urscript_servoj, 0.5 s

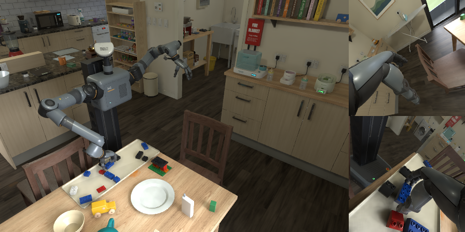R joints 49 97 -78 115 131 -52 -95, 378 -324 28, -1 0 -100, -16 99 0, 71, tips 17 3 124, 28 90 125, 6 90 125, -13 40 67. L joints 97 125 -70 115 -80 78 -151, 432 378 433, 1 0 -100, -97 -26 -1, 96, tips 17 13 122, 29 -106 123, 6 -107 125, -18 -107 121. Torso joints 608. Base. Camera 1450 -943 1106, -54 66 -52, 77 64 0
servoj([0.8542, 1.6849, -1.3666, 2.0145, 2.2916, -0.9025, -1.6511]) # right
rq_move(68) # right
set_thumb([0.017, 0.003, 0.124]) # right
set_index([0.028, 0.090, 0.125]) # right
set_middle([0.006, 0.090, 0.125]) # right
set_ring([-0.013, 0.040, 0.067]) # right
servoj([1.6890, 2.1884, -1.2231, 2.0130, -1.4049, 1.3623, -2.6302]) # left
rq_move(0) # left
set_thumb([0.017, 0.013, 0.122]) # left
set_index([0.029, -0.106, 0.123]) # left
set_middle([0.006, -0.107, 0.125]) # left
set_ring([-0.018, -0.107, 0.121]) # left
set_torso([0.608])
set_base([0.000, 0.000, 0.0000])

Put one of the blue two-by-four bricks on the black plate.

servoj([0.8511, 1.6804, -1.3675, 2.0113, 2.2891, -0.8993, -1.6526]) # right
rq_move(132) # right
set_thumb([0.017, 0.006, 0.124]) # right
set_index([0.027, 0.081, 0.125]) # right
set_middle([0.006, 0.081, 0.125]) # right
